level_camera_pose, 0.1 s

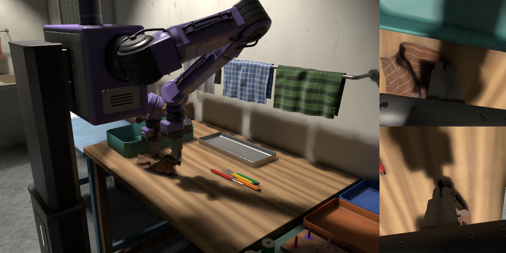R -49 444 1030, 0 100 0, -79 0 -61, 3. L -141 523 1200, 0 100 0, 80 0 61, 3. Base. Camera 536, 0 32 95, 100 1 0
R488611507500600500421500439003 L465631550500600500580500561003 B500500500

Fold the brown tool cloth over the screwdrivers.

R488611507500600500421500439004 L465630550500600500580500561003
